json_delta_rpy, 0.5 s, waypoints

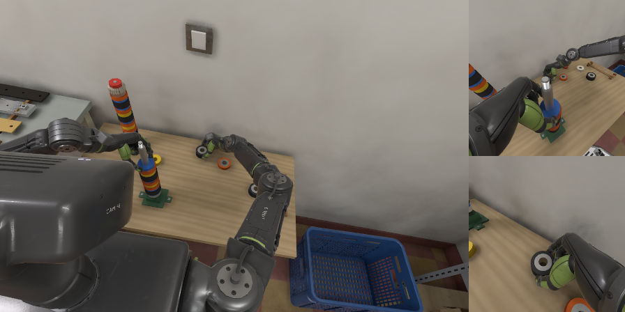R 638 -69 20, -13 48 -87, 97 26 -1, 33, tips 15 12 124, 14 76 125, 6 44 67, -10 40 59, -21 40 54. L 392 70 235, -14 -48 -87, -96 27 1, 26, tips 15 -18 124, 14 -74 125, 7 -45 63, -10 -42 56, -22 -42 51. Base. Camera -17 -174 868, 61 -3 -79, 11 -99 13

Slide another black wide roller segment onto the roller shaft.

{"right": {"position": {"x": -0.4, "y": 0.5, "z": 10.7}, "rotation": {"roll": 0.0, "pitch": 0.0, "yaw": 0.2}, "grip": 0.19, "thumb": {"thumb_x": 0.9, "thumb_y": 15.5, "thumb_z": -1.9}, "index": {"index_x": 1.6, "index_y": -14.7, "index_z": -2.9}, "middle": {"middle_x": 0.0, "middle_y": 1.0, "middle_z": -4.5}, "ring": {"ring_x": -0.5, "ring_y": 1.3, "ring_z": -2.3}, "little": {"little_x": 0.0, "little_y": 1.0, "little_z": -2.0}}, "left": {"position": {"x": 0.0, "y": 0.0, "z": 0.1}, "grip": 0.11, "thumb": {"thumb_x": 0.0, "thumb_y": -4.5, "thumb_z": -0.5}, "index": {"index_x": 0.5, "index_y": 4.0, "index_z": -0.5}, "middle": {"middle_x": 0.0, "middle_y": -0.1, "middle_z": 0.0}, "ring": {"ring_x": -0.2, "ring_y": -0.2, "ring_z": -0.3}, "little": {"little_x": 0.4, "little_y": 0.0, "little_z": 0.1}}}
